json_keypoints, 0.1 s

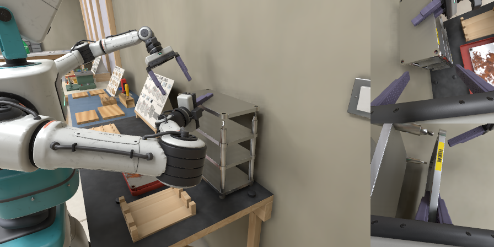R 641 37 336, 89 45 9, -10 -1 99, 14. L 588 232 360, 30 -46 -83, -95 -3 -32, 128. Base. Camera 192 -678 582, 39 84 -38, 89 -44 -5
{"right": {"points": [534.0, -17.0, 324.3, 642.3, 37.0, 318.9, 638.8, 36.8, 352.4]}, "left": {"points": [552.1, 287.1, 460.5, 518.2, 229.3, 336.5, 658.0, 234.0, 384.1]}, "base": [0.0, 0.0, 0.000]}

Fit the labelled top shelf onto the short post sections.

{"right": {"points": [532.7, -17.8, 322.5, 640.3, 36.1, 324.6, 638.1, 36.1, 344.5]}, "left": {"points": [551.6, 287.1, 460.7, 517.8, 229.2, 336.7, 657.6, 234.0, 384.5]}, "base": [0.1, 0.0, 0.000]}
